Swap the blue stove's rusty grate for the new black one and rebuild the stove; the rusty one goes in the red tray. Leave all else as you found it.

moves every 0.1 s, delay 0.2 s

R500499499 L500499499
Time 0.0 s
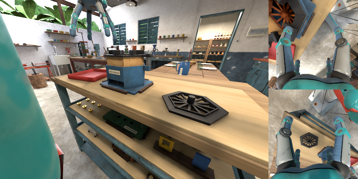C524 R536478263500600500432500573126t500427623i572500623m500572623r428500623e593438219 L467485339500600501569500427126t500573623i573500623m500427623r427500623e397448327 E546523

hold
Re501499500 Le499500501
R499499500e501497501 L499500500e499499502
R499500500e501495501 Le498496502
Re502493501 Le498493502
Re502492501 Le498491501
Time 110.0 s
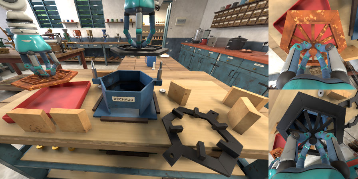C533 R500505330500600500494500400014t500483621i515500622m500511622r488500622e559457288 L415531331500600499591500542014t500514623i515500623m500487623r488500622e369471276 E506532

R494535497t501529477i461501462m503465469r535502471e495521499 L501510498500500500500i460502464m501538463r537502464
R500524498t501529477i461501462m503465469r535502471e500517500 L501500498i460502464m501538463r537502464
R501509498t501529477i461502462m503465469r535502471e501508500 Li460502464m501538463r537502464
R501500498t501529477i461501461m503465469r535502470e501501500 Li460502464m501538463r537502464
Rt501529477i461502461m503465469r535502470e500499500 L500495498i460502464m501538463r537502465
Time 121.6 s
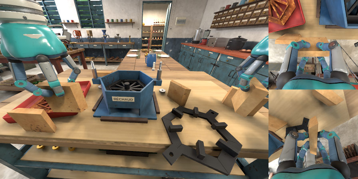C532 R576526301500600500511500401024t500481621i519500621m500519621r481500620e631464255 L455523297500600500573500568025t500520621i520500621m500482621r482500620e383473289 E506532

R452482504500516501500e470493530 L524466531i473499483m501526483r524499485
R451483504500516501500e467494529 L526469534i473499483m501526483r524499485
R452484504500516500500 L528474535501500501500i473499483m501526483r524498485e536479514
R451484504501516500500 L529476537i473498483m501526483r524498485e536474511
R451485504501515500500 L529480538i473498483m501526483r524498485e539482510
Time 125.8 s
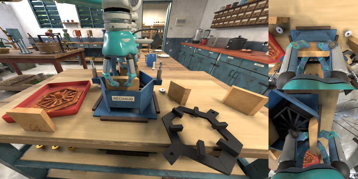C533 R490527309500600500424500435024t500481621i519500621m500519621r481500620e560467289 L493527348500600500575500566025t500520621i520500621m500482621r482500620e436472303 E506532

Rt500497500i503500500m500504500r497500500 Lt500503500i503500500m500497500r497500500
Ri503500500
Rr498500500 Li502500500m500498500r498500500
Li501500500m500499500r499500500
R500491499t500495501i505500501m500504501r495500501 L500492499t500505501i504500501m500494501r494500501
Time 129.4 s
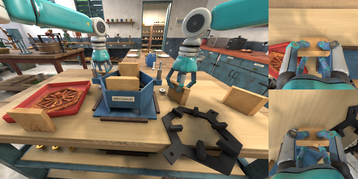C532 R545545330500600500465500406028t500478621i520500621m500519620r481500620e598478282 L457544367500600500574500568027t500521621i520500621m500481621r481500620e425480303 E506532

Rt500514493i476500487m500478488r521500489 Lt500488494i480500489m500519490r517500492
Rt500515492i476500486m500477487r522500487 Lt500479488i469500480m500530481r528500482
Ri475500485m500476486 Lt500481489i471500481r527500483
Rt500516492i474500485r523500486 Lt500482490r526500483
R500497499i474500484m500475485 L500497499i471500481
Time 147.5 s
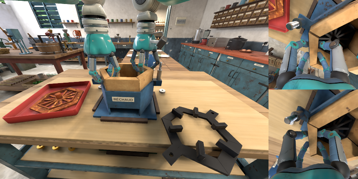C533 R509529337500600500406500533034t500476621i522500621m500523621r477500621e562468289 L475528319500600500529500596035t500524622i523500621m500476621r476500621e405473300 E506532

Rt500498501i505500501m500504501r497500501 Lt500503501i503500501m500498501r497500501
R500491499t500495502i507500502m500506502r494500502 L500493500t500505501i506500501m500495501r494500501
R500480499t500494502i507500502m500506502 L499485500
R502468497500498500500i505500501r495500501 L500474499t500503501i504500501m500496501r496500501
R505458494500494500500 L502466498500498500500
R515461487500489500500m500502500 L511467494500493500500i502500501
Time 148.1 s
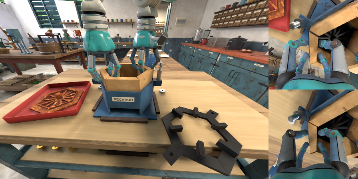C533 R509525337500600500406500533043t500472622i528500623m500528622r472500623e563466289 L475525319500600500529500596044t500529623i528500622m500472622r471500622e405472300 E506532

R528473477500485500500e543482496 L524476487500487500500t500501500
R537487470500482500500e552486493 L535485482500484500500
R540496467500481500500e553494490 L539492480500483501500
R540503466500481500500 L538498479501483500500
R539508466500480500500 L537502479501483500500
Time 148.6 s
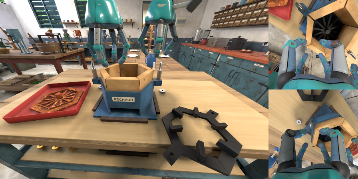C532 R520509328500600501401500512048t500469623i531500623m500531623r469500623e580456287 L484512315500600500513500599048t500531623i531500623m500470623r469500623e413465302 E506532

R538512467499480500500 L537505480500483500500
R538515468499481500500 L538508480500483500500
R537518469499481500500 L537511480500483500500
R535521470500481500500 L535514481500483499500
R533525471500481500500e532507476 L534518482501483499500
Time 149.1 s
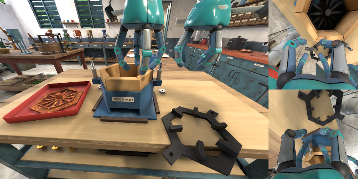C532 R541515311500600501403500475048t500469623i531500623m500531623r469500623e606458278 L505514304500600500481500598048t500531623i531500623m500470623r469500623e433465304 E506532

R531530473499481500500e529508476 L532521482501483500500
R528535476500481499500e524515479 L529526483500482500500
R523539480500481499500 L525530486500483499500
R515540486500483500500 L519534489500483499500
R508538492500486500500 L514537492500483500500
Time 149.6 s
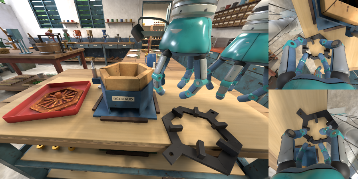C532 R559531296500600500418500442048t500469623i531500623m500531623r469500623e623464265 L523525294499600500450500587048t500531623i531500623m500470623r469500623e451471300 E506532

R503528497500491500500 L509536494500485500500
R501514499 L505531496500489500500
L501521498501494499500
L500510499
L499503500500499500500
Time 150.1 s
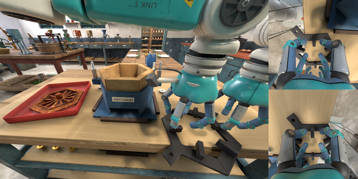C532 R564548292500600500433500426048t500469623i531500623m500531623r469500623e626473262 L530545291499600500428500569048t500531623i531500623m500470623r469500623e459482296 E506532

hold
hold
L500498499
hold
R500505499t500503499i495500499m500496499r504500499 L501505500t500496499i495500499m500504499r505500499
R500517500t500513496i481500494m500482494r518500494 L502516501500498500500t500487496i482500494m500517495r518500494
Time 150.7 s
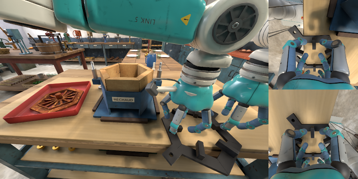C532 R564548292500600500432500426048t500469623i531500623m500531623r469500623e626473262 L530548291500600500426500567048t500531623i531500623m500470623r469500623e459484296 E506532

R501522501t500504500i495500500m500496500r504500500 L502521502500497500500t500495500i495500500m500504500r505500500
R501519501t500502501i498500501m500498501r502500501 L501519501t500497501i498500501m500502501
R500512500t500504500i494500499m500494499r506500499 L500512499t500492498i488500496m500512496r512500496
Rt500517493i476500488m500476489r524500489 L499504499t500500501i502500501m500498501r498500501
R500500499t500503499i495500498m500495499r505500499
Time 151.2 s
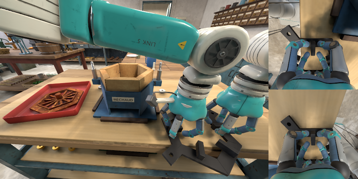C532 R564557293500600500432500426035t500475622i523500622m500524622r476500622e625478262 L531557291500600500424500565035t500524623i523500623m500476622r477500622e460488294 E506532

Rt500494502i509500503m500508503r492500503 Lt500506502m500492503r492500503
Rt500501500i497500499m500497500r505500499 Lt500499502i499500502m500501502r501500502
Rt500519490i474500484m500474484r527500484 Lm500503501r503500501
Rt500533476i458500461m500458461r542500461 Lt500497501m500504500r505500500
Rt500530475i461500459m500461459r540500458 Lt500495500i495500500m500506500r506500500
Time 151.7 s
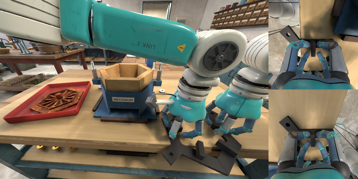C532 R564558293500600500432500426023t500481621i517500621m500518621r482500621e625479262 L531557292500600500424500565031t500521623i521500623m500477623r477500623e460489294 E506532

Rt500528476r540500457 Lt500495500i495500500r506500500
Rt500528476r540500458 Lt500495500i495500500m500505500r505500500
Lt500495500i497500500m500506500r506500500
Lt500499499i498500499m500503499r503500499
Lt500484490i476500486m500524485r524500485
Lt500471478i460500465m500540464r539500464
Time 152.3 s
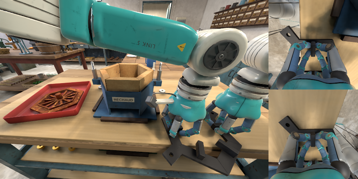C532 R564558293500600500432500426014t500486619i514500619m500514620r485500620e625479262 L531557292500600500424500565019t500516624i517500624m500483624r484500624e460489294 E506532

Lt500465467i455500448m500545446r544500446
Lt500466469i457500450m500543449r543500448
Li457500451m500543450r543500449
Lt500468470
hold
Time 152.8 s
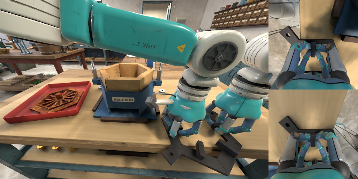C532 R564558293500600500432500426014t500486619i514500619m500514620r485500620e625479262 L530557291499600499424500565012t500512621i514500622m500487622r488500622e460489294 E506532

hold
R500496500 L500496499
R500490499 L500491499
R500484500 L500484499
R500478499 L500478500
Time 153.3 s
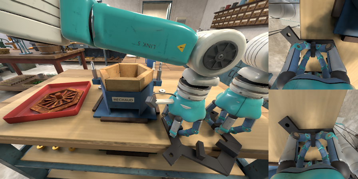C533 R564557293500600500432499426014t500487619i514500619m500514620r485500620e625479262 L530557291499600499424500565012t500512621i514500622m500487622r488500622e460489294 E506532

R500476499 L500476499
R500477499 L500475499
R500482499 L500481499t500469472r542500450
L500490499
hold
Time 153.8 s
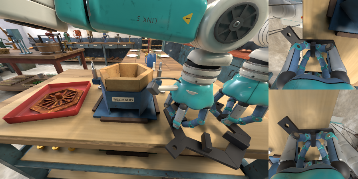C533 R564547293500600500432500427014t500487619i513500620m500514620r485500620e626474261 L531547292500600500424500565012t500512621i514500622m500486622r488500622e459484296 E506532

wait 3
R499498499
hold
hold
R499487498 L500485499
R499474498 L500473500
R499462497500503499500e502477499 L500461502501504499500
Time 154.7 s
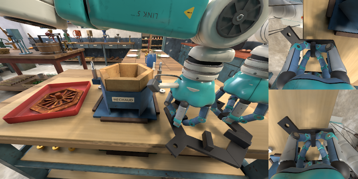C533 R564546293500600500432500426014t500487619i513500620m500514620r485500620e626473261 L530546291499600500424500565012t500512621i514500622m500486622r488500622e459483296 E506532

R497456496500507500500e501473497 L498455504501507499500
R493453497500508500500 L494451509500509499500t500469473i457500450m501543449
R488452500500509500500 L489450512500510500500
R481454505500510500500 L483453517500510500500
R475458509500510499500 L478457521500510499500
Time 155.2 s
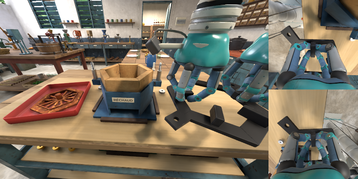C532 R562526292499600500425500434014t500487619i514500620m500514620r485500620e627462260 L529525294500600500432500573012t500512621i514500622m500486622r488500622e457472298 E506532

R469464512500509499500 L472462525500510499500
R465469515500509500500 L468467528500510500500
R461475517500509500500 L465473529500510500500
R459480518500509500500e461488524 L463479530500510499500
R457485519501509500500 L461484531500510499500
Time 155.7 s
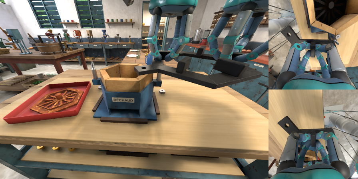C533 R547506299500600500414500449014t500487619i514500620m500514620r485500620e616453270 L515506307500600500447500585012t500512621i514500622m500486622r488500622e445461302 E506532

R455489520501510500500 L460488532500510500500
R455494521500510500500 L461492532500510500500
R455499521500509500500 L461497532500510500500t501469474i457500449m501543449
R455503521501509500500 L461502532500510500500
R457508519501509500500 L464506530500509500500
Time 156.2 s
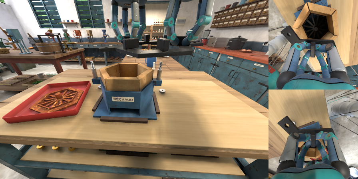C533 R524501310500600499406500467014t500487619i513500620m500514620r485500620e594449282 L494500325500600500464500593012t500512621i514500622m500486622r488500622e427458303 E506532

R466513514501508500500 L472512523500508500500
R477516508501506500500e476508504 L483515515500507499500t501470474i457500448m501543448
R488513504e486505502 L492510507
R494505501 L496504502
R498501499 L499499500500500500500
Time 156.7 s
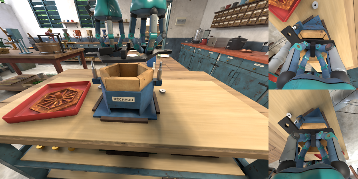C533 R507507319500600500402500482013t500487619i514500620m500514620r485500620e573452287 L479507338500600500478500598012t500512621i514500622m500486622r488500622e417462302 E506532

R499500499 L500498499t501470474i457500449m501543448
R499499499500499500500 Lt501470475m501543448
Lt501470475m501543448
Lt501470475m501543448
Lt501470475m501543448
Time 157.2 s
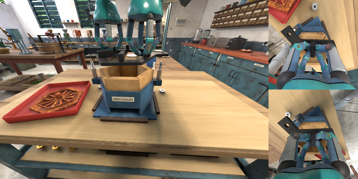C533 R506509319500600500402500482014t500487619i514500620m500514620r485500620e571453287 L478508338500600500479500598012t500512621i514500622m500486622r488500622e416463302 E506532

R499499498500499501500 Lt501470475m501543448
R499502499498499503500 L500500498498499502500t501470475m501543448
R499506499496498504500 L500503498496499504500t501470475m501543448
R500507499 L501504499t501470475i457500448m501543448
R500507498 L501505499498500501500t501470475m501543448
R499508497 L500506498t501470475m501543448
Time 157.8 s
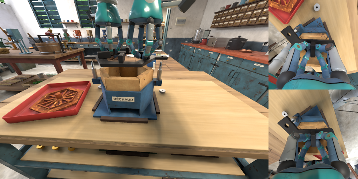C533 R506511319496600496402495482013t500487619i514500620m500514620r485500620e572455288 L478510338496600497478502598012t500512621i514500622m500486622r488500622e418463303 E506532

R499508497500499500500 L500507498t501470475m501543447
R500504498 L501503498t501470475m501543447
Lt501470475m502543447
R499498498 Lt501470475m502543447
Lt501470476m502543448
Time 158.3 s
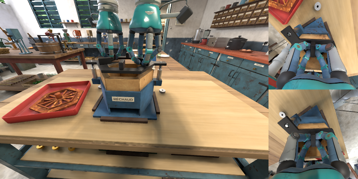C533 R506515319496600496402495482013t500487619i514500620m500514620r485500620e573458288 L478514338496600496478503598012t500512621i514500622m500486622r488500622e418466303 E506532

R499499499 L501497499t501470476m502543447
R499504499 L501502499t501470476m502543447
R499509498 L501507498t501470476m502543447
R499510498 L501509498t501470476m502543447
R500508498 L501507498t501470476m502543447
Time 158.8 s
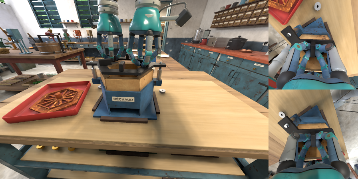C533 R505517319496600496402495482014t500487619i514500620m500514620r485500620e572459288 L478516338495600496478503598012t500512621i514500622m500486622r488500622e418466303 E506532

R500504498 L501502498t501471476m502543447
Lt501471476m502543447
Lt501471476i457499447m502543447r541499451
Lt501471476m502543447r541499451
R499502499t500527477r539500459 L501500499t501477483i462499463m501538463r536499465
Rt500519486i469500473m500469473r532500473 Lt500491496i483500491m501517491r515500492
Rt500502498i491500494m500491494r510500494 Lt500501500i501500500m500499500r499500500
Rt500488504i511500503m500511503r490500503 Lt500502500i502500500m500498500r498500500
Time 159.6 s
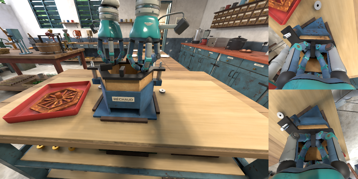C532 R506520319496600496402495482013t500487619i514500620m500514620r485500620e572461289 L478519338496600496478503598012t500512621i514500622m500486622r488500622e418468303 E506532

Rt500485504i515500503m500515503r486500503 Lt500503500i503500500m500498500r497500500
Rt500484505i517500504m500517504r484500504 Lt500504500i503500500m500497500r497500500
Rt500485504i511500502m500511502 Lt500513501i511500500m500489499r486500500
Rt500487504i504500501m500503501r497500501 Lt500516501i513500500m500488499r485500500
Rt500488503i499500500m500499500r501500500 L499501499t500517502i513500500m500490500r488500500
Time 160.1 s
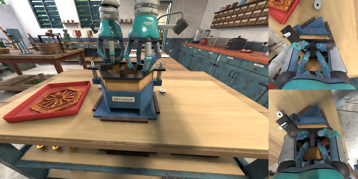C532 R505520319495600496402495481036t500477621i527500623m500527623r473500623e572461289 L478519338496600496478503598021t500516621i518500622m500482623r484500622e419468303 E506532

Rt500489503 Lt500515503i505500501m500496501r495500501
R503502500t500487503i501500500m500501500r500500499 L499499500t500514503i502500501m500498501r497500501
R503492500r499500500 L499490500t500512502
R504480501500499500500t500490502 L497479502500499500500m500499500r499500500
R510470508500493500500t500501500r499500500 L490470508501494500500t500497500
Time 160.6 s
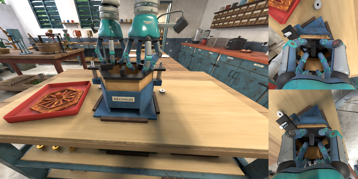C532 R505519319496600496402495481048t500467624i528500623m500529623r472500623e572461289 L478518338496600496478503598050t500535623i530500623m500471623r471500623e418468303 E506532

R517468515501487499500t500507499e506483497 L480471514501489500500t500492500
R527480525501481499500t500509499 L471488521501485500500t500491500
R534495532501478499500t500506499 L466508526501483499500
R536508534500477499500t500503499 L467524526501483499500
R535515533501477499500 L471533522501483499500
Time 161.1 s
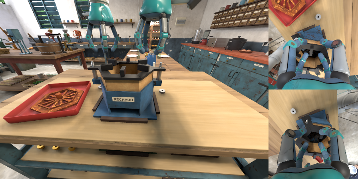C532 R515507328497600497409496459048t500468624i530500623m500530624r470500623e575455288 L468509346497600497461502592048t500532623i530500623m500470623r470500623e415463302 E506532

R532523529502477500500 L477539516502483500500
R528530526502476500500 L482543512502483500500
R522538520501476499500 L489547508502483500500
R515545514501477499500 L493549504502483499500
R507549507502477500500e496525500 L497543501502486499500
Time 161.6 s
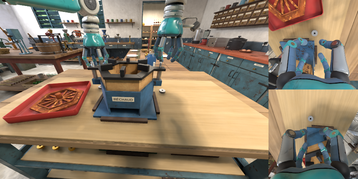C532 R532520344499600498435498424046t500470623i530500623m500530624r470500623e577463288 L455530356499600498433501574046t500530623i530500623m500470623r470500623e410472301 E506532

R502549501502477501500 L499535499501490500500
R500543498502481500500 L500520498501495500500
R499535498501486500500 L500507499
R499520499501492500500
R500507499 L500499499500500500500
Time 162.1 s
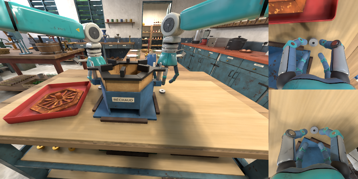C533 R535546347500600500469500405046t500470623i530500623m500530624r470500623e575477288 L454549357500600500420500560046t500530623i530500623m500470623r470500623e411483300 E506532

hold
R500499499
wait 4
L500498499
R500497500
hold
R500498499
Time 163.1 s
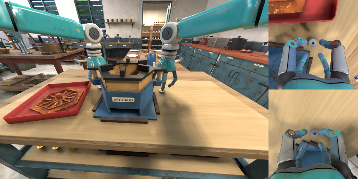C532 R535550347500600500473500404046t500470623i530500623m500530624r470500623e574481288 L454549357500600500420500560046t500530623i530500623m500470623r470500623e411484300 E506532

hold
hold
R500510496t500503499i496500499m500495498r504500499 L500510499t500497499i495500499m500505499r504500499
R500522494t500510497i486500496m500485495r514500496 L500522499t500490496i485500495m500514495r514500495
R500523495t500505500i495500500m500495500r505500500 L500523499t500495500i495500500m500505500r505500500
R500516498t500503501i497500501m500498501 L500516500t500497501i498500501m500502501r503500501
